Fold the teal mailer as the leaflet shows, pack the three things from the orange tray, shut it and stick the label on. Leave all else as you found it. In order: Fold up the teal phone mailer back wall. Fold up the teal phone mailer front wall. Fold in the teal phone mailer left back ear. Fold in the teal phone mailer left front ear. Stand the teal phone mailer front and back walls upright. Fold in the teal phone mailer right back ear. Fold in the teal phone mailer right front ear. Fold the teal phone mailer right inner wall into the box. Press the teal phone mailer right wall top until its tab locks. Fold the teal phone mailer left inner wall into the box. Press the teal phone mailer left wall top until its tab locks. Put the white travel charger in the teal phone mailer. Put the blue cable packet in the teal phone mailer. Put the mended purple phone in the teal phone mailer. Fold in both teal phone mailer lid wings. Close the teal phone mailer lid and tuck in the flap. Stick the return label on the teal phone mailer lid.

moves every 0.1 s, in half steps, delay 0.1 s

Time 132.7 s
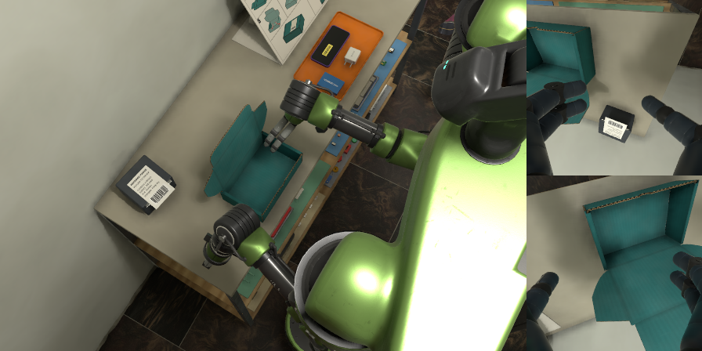C568 R492840411467594492441473424126t500409635i512590637m488590637e578793367 L451839338494591540443530424060t500539637i512462638m488462638e522792265

Ri500508494m500508494
Rt500497498
hold
Lt500504503i500496503m500496503
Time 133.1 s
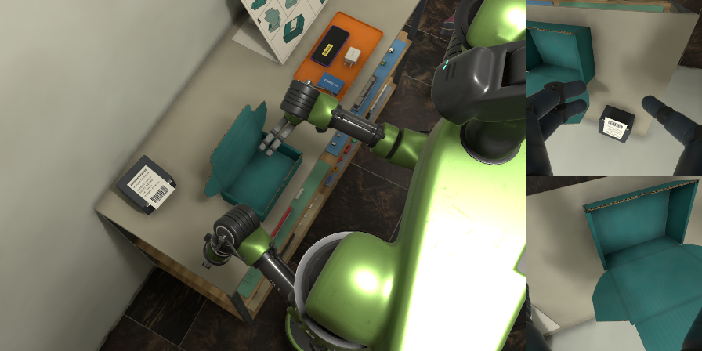C568 R492840411467594492441473424126t500397627i512600630m488601630e578793367 L451839338494591540443530424060t500539637i512462638m488462638e522792265

Lt500515508i500485507m500485507
Lt500525510i500478509m500478509
Lt500530506i500471506m500471506
Li500481502m500481502
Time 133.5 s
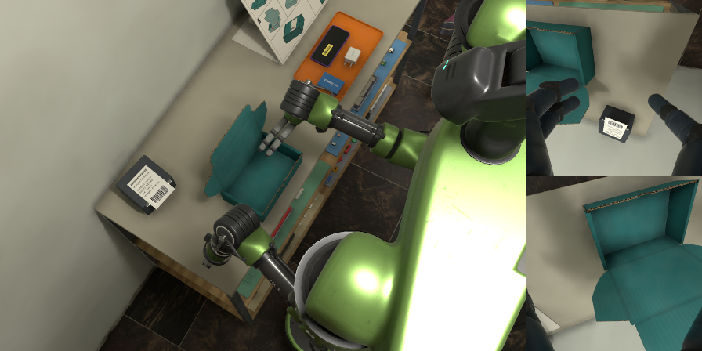C568 R492840411467594492441473424126t500397627i512601630m488601630e578793367 L451839338494591540443530424097t500558646i512444646m488444646e522792265

Lt500512498i500487499m500488499
Lt500504499m500495499
hold
R504500502t500504502i500497502m500497502 Lt500497500i500502500m500501500
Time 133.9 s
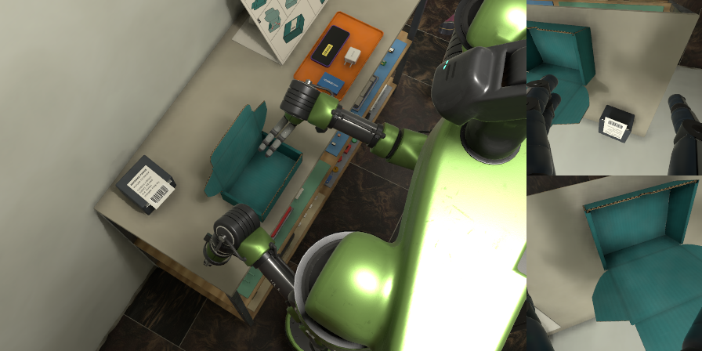C568 R492840411467594492441473424126t500397627i512601630m488601630e578793367 L451839338494591540443530424126t500575645i512427647m488426646e522792265

R514502516501508498500t500504503i500497503m500497503 Lt500495502i500504502m500505502
R528508537502516496500t500502501i500497502m500497502 Lt500498500i500502500m500503500
R539512555503522495500t500504503i500495503m500495503 Lt500497501i500503501m500503501
R545514565503526495500t500508505i500493504m500493504 Lt500487503i500510502m500510502
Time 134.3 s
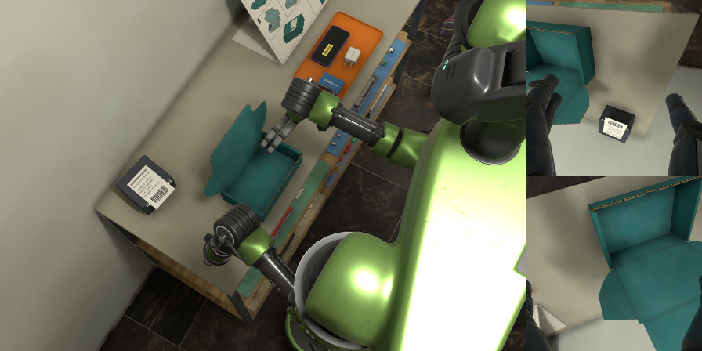C568 R495841416468595495436474428126t500400630i512597633m488597633e578793367 L451839338494591540443530424124t500571646i512430647m488430647e522792265

R547514566503526495500t500502501i500500499m500500499 Lt500497499i500503499m500503499
R549514566504528493500t500508505i500495503m500495503 Lt500496499m500502499
R549514566504528493500t500504503i500495503m500495503 Lt500502497i500500498m500500498
R548514568504528493500t500511508i500488508m500488508 Lt500499499i500502499m500503499
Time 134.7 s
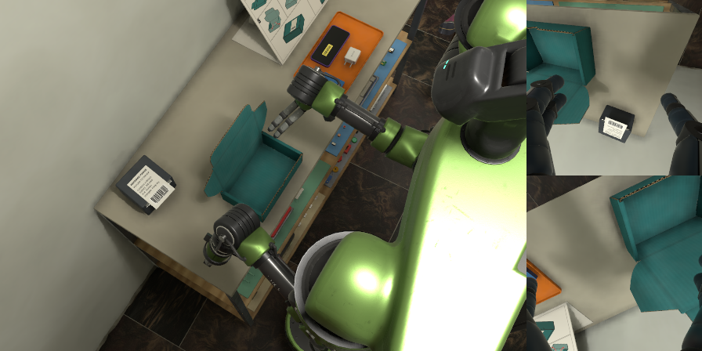C568 R502844426471596500425477438126t500408635i512591635m488592635e576793367 L451839338494591540443530424113t500565646i512434647m488435647e522792265

R546514567504528493500t500511508i500488508m500489508 Lt500497499i500504499
R546514567504526493500t500506504i500495503m500495503 Lt500496500i500505500m500505500
R546514567502526492500t500516507i500488506m500487506 Lt500496500i500505500m500505500
R546514567502526492500t500507504i500495503m500494504 Lt500495500i500506500m500505500
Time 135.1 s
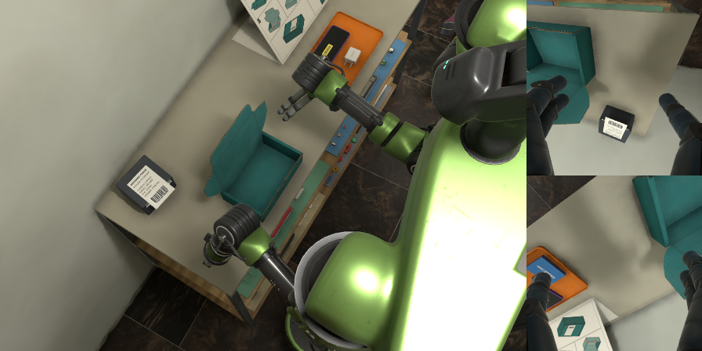C568 R509846437474597506416481449126t500419642i512581642m488581642e573793368 L451839338494591540443530424104t500562646i512440647m488440647e522792265

R546514567504528493500t500509504i500490505m500490505 Li500505500m500505500
R549514566504528493500t500508503i500501500m500501500 Lt500493500i500505500m500505500
R549514566504528493500t500519504i500493502m500493502 Lt500495500i500506500m500505500
R547514566504528493500t500506500i500491501m500496501 Lt500495500m500505500
